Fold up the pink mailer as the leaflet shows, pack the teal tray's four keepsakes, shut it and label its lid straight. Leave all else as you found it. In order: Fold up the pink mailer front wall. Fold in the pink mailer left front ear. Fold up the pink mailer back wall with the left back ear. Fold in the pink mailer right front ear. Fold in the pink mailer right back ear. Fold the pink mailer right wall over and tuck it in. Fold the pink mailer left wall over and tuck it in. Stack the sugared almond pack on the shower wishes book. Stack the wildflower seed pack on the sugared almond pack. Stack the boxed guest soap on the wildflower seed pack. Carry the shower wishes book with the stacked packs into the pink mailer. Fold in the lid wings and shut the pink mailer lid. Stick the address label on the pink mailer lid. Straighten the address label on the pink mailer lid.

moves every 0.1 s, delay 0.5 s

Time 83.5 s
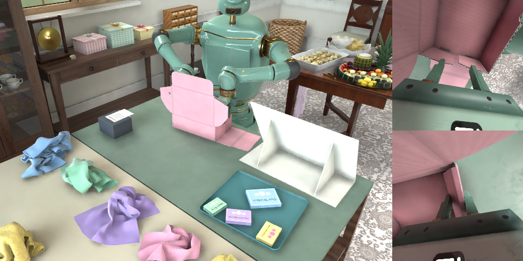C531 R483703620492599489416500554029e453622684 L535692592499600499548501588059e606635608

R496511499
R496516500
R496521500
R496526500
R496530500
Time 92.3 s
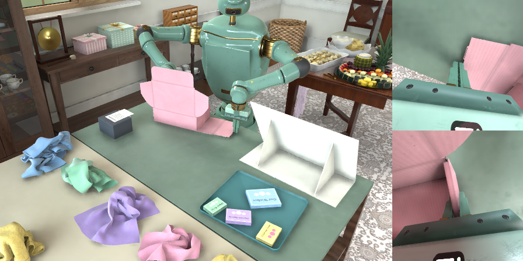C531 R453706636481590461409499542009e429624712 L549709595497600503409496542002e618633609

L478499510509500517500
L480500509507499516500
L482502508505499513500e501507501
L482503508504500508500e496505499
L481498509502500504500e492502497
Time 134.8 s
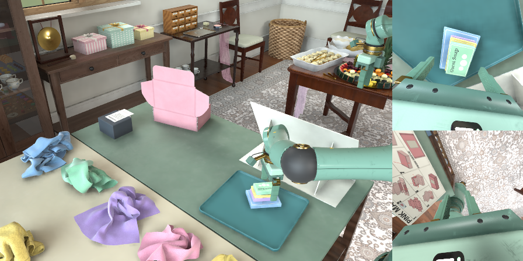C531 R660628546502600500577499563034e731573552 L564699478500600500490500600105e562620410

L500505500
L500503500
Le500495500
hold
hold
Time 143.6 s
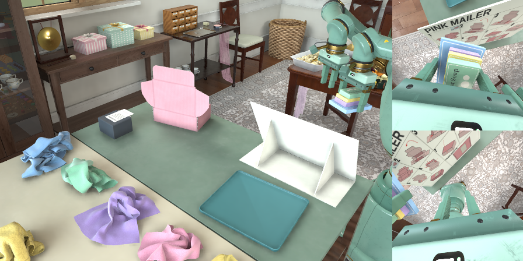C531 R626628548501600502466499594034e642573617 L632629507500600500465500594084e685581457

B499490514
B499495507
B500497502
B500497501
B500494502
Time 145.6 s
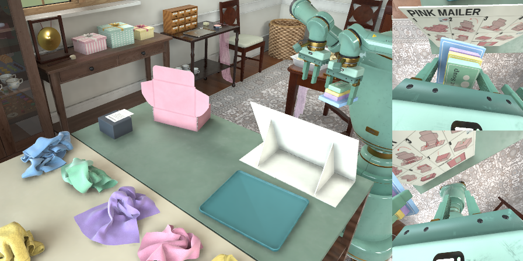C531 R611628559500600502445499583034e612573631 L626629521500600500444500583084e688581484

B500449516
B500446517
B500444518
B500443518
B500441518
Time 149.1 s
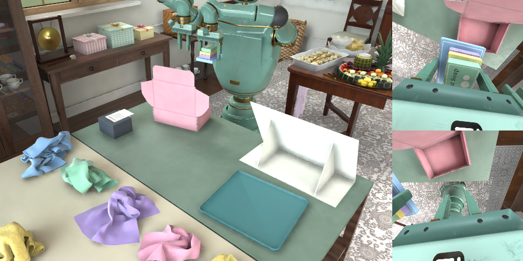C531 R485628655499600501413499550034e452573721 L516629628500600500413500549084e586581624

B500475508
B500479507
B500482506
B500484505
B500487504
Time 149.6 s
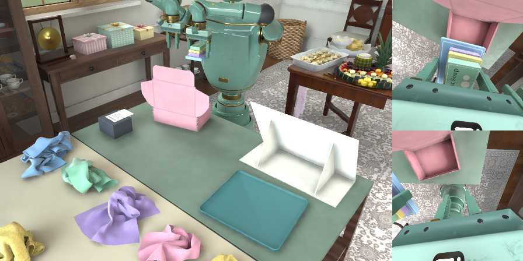C531 R471628661499600501411499546034e436573725 L503629636500600500411500545084e574581634

B499491502
B499495501
hold
hold
hold
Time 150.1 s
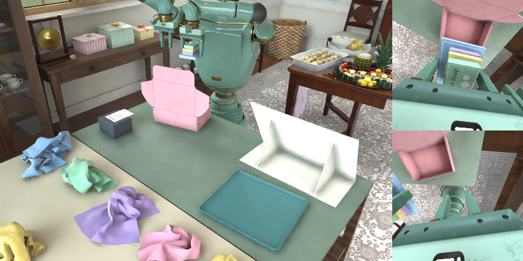C531 R463628665499600501410499544034e427573727 L495629640500600500410500543084e567581640

hold
hold
hold
R489515495492489497473 L496518491
R478530490484479494500 L492537482
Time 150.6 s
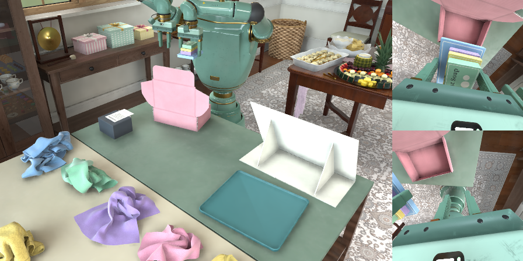C531 R461628666499600501410499543034e425573728 L493629641500600500409500542084e565581641

R471537487481475493500 L488546478
R471536487481474493500 L488544477
R474535488481474493500 L492543480
R474535488480475493500 L493545484
R473535487480475493500 L494547487
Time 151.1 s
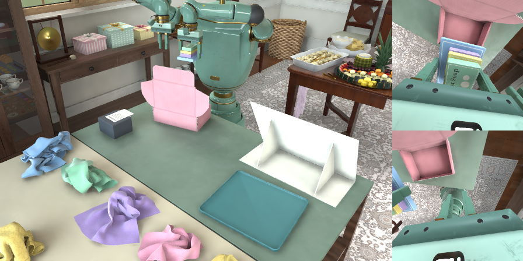C531 R458631664502600494406504533008e422576729 L493634639500600500409500543084e564583640

R473535486481475493500 L496548490
R475533484481475493500 L498549494
R476531482480475493500 L499550497
R477529477480475493500 L499548498500500501500
R479525472480475494500 L499545499
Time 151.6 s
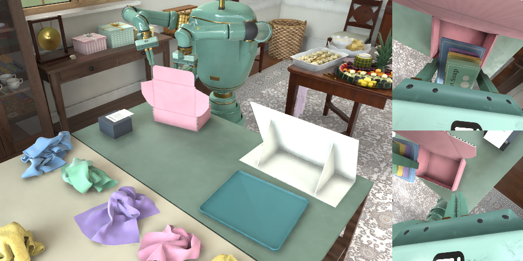C531 R443650657526591466404520482005e406604743 L487658628501600500409501543084e559600636

R482522470482477494500 L500540499
R485519469483478494500 L500537500
R491516471485482495500e526527446 L500534500
R497514473488486496500e532521445 L501534501
R506513477492490497500e533512450 L501530501
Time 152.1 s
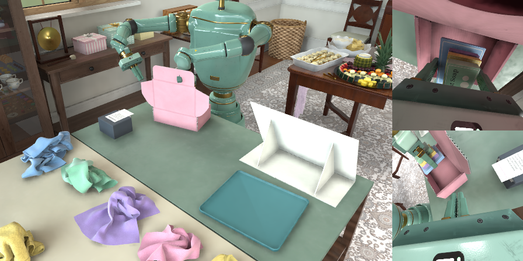C531 R430667647555572457427517434005e404623744 L486684625500600500409500542084e557616635

R517508478496495499500e526506466 L500522500
R523506478e519505479 L500514501
R525504478e516505483 L500509501
R520503482e513503487 L500506501
R510502491 L500505500
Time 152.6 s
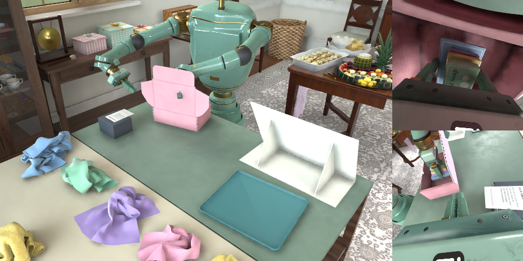C531 R424675632576554463455502411005e416637718 L486704625500600500410500543084e555629636

R502501498 L501505500
hold
hold
hold
hold
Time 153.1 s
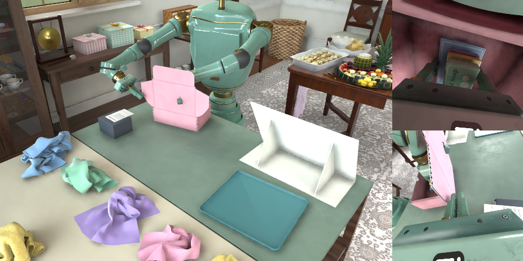C531 R435677621577553464457500409005e427640705 L486709625500600500410500543084e553633638

hold
hold
R499501499
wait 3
R510500510500498500500 L500507500
R520499520500496500518e481523533 L500508500
R522500519
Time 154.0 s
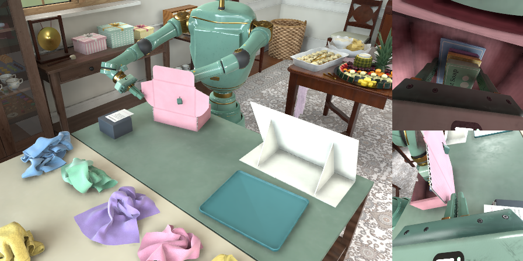C531 R435678621577553464457500410005e428640704 L486709625501600500410501543084e553634638

R521500509500499499525
R524497499 L501509500
R524494491500499499510
R524488486
R523484485500500499497
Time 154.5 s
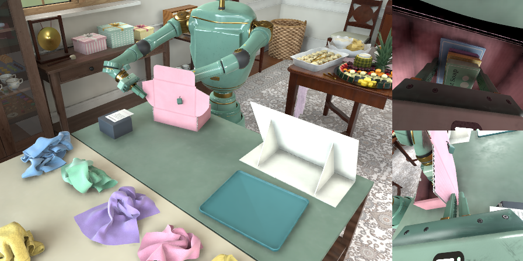C531 R438677624577554465459500409007e424645711 L486709625501600500410501543084e553634638

R523483485
R522486485500499499488
R514492487500496500500
R506497491500494500500
R502500495500495500500
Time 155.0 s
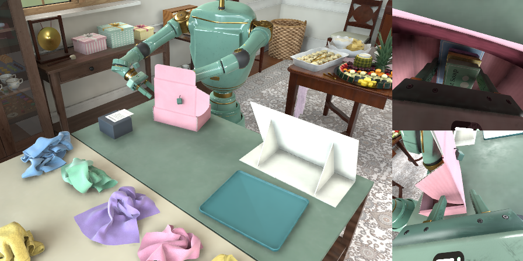C531 R449675626578553467461500408056e424649713 L486709625501600500410501543084e553634638

hold
hold
R500501499500501500460
hold
hold
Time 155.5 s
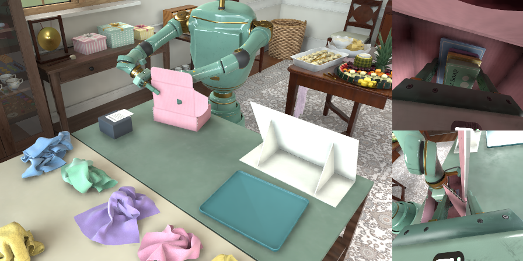C531 R459668619580553471466500406041e429645705 L486709625501600500410501543084e553634638

hold
hold
hold
L500501499500500500500
hold
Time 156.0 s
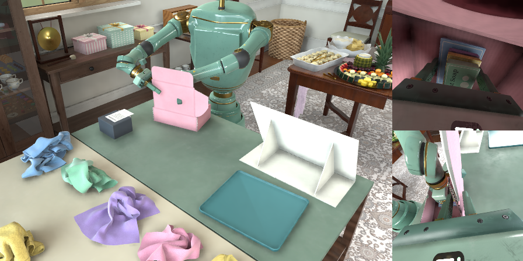C531 R459667618580553472467500406010e429644704 L486709625501600500410501543084e553634638

hold
L500501501
L500500500
hold
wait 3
L500501501500500500514
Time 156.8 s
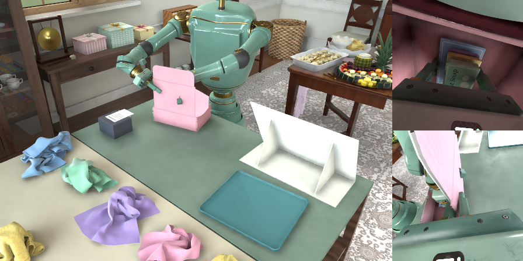C531 R459667618580553472467500406009e429644704 L486709625501600500410501543084e553634638

L500501501500500500513
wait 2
L500489500
L501467501
L503450500500499501500
L506445497501500503500
L517455489502500507500
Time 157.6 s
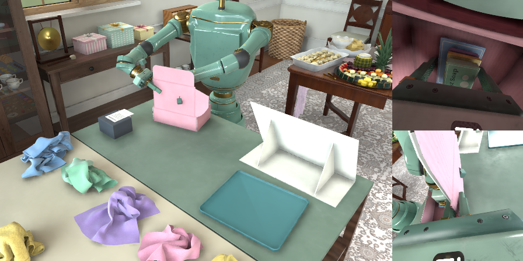C531 R459667618580553472467500406009e429644704 L486709625501600500410501543097e553633638

L535474478504500513500
L549487470506500519460
L556492466507500522460
L553494463507500523460
L547494460507500524460
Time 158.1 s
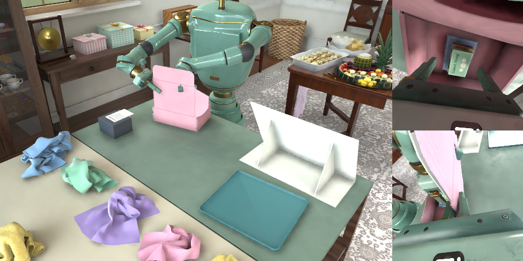C531 R459667618580553472467500406009e429644704 L486694625499600500409499542097e558622634

L537493456506500524462
L526492453506500523500
L509492455505499518500
L489493463503499509500
L474494479501500503500e465493493
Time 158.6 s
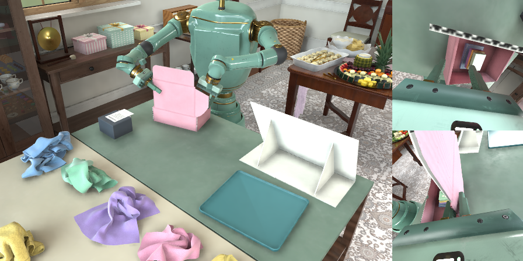C531 R459667618580553472467500406009e429644704 L511681609465593509416464541045e598626627

L466493500e473491495
L472494513
L485498519
L499500521
L506498525
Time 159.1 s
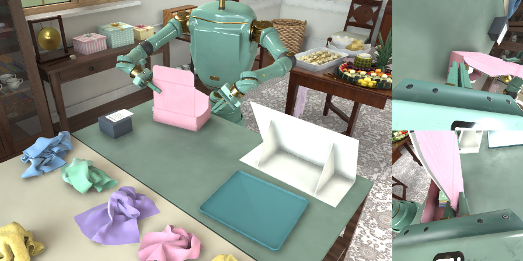C531 R459667618580553472467500406009e429644704 L520676586436575518434434536005e604634630

L502494528
L492490529
L485488530
L482489532
R503503499498504502500 L484491529
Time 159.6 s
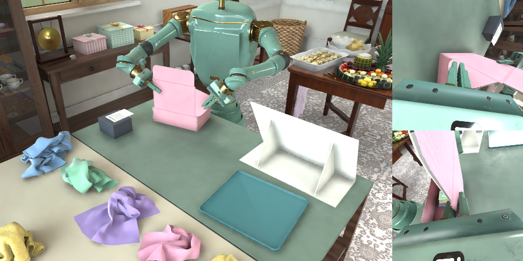C531 R459667618580553472467500405008e429644704 L510674592436575517434434536004e600632629

R503504501495506504500 L490494520
R505505505490507506500 L495498516
R508506512484504508500 L501506516
R509508517478502510500 L507513517
R511512519474501512500 L509518517
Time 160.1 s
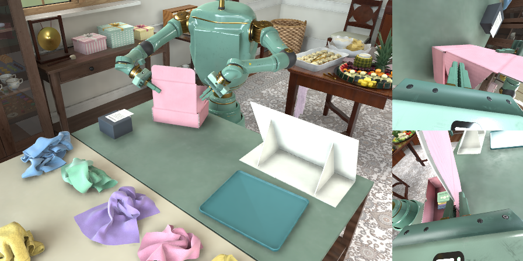C531 R459667619582551474470500405009e430643703 L506670606436575517433435536004e606630629

R512515520472500513500 L509521516
R511518520471499514500 L508522514e511504504
R510519518474499513500 L507522510
R509517515479499511500 L506519507
R507514510484499508500 L504515505
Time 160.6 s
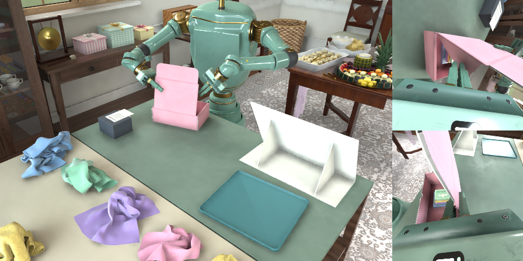C531 R461668623573553456465474410009e422653718 L505670616435574517434434536004e609630630

R505511506490499505500 L502510503
R503508504495499503500 L501505502
hold
R502504501 L500501500
hold
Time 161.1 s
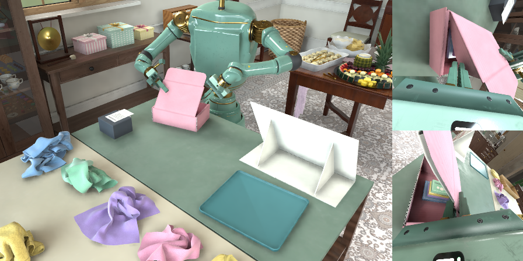C531 R465675633561540432477427436008e424669741 L510681623436574518434434536004e614634632

hold
L513483497495499491500
L524465496491498481500
L521456503489498477500
L511457511489498476500
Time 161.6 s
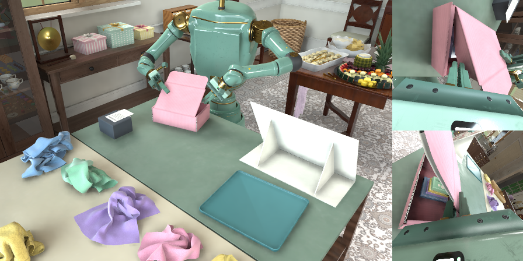C531 R466677634559535428480419445008e426673745 L510684623436575518434434536004e615635633

L497458520489498477500
L483461527490498478500
L468474528492499482500
L457489525495499487500
L450499523497500491500
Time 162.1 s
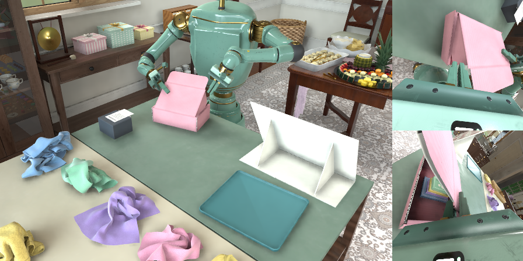C531 R466677635559535428481419445008e426673745 L518669624456590506419458541005e614622631

L447504522497500494500
L446506522497500496500
L451508521497500497500
L470516519497500499500
L490526517496500501500
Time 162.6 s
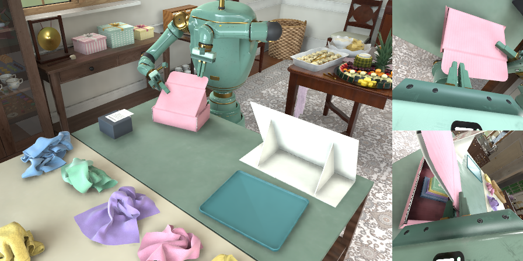C531 R467677634559535428481419444008e426673745 L503655636487599491410491542005e585598630

L503531516494500503500
L506533516491500504500
L503534509488500506500
L500533501486500507500
L496529490485500508500
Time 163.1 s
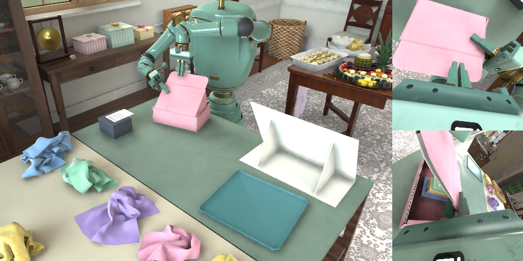C531 R467677634560535428481419444008e426673744 L480660647494599486409500542005e554597639

R500497499500501498500 L494525484485501507500
R501499500497501499500 L495520486491501504500
R502502503494500501500 L498516492497500501500
R504505505491499503500 L500514497
R504509506489499505500 L501513500
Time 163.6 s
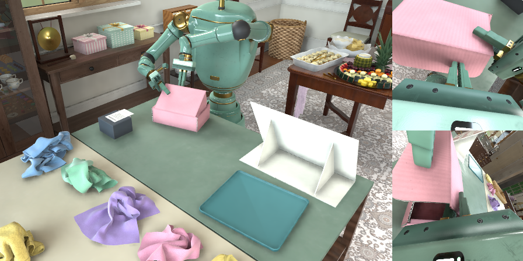C531 R467679635560537429483419444009e426673745 L481675651484592465409500541005e551600640

R503511506489499505500 L501510502
R503511506489499505500 L502507503
R503510505490499504500 L502505503
R503509505492499504500 L502504503
R502507503
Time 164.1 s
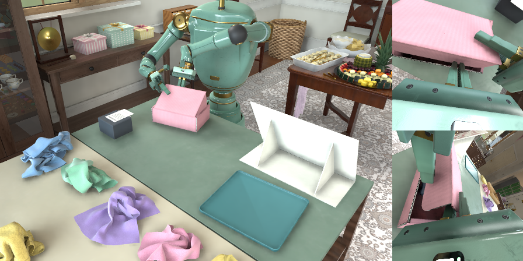C531 R467680635557531424485413453008e428675747 L479684646480587455409501542005e548605641

R502504502498498501500 L501501499
hold
hold
L506483499
L512466497
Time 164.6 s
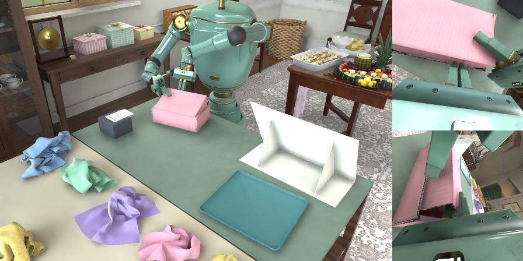C531 R468684637555522419492405469008e434681753 L480687649479587455409500542005e547607641

L513465493502500500500
L511475485504500498500
L507489473507501497500
L504501466508501496500
L502512473507500497500
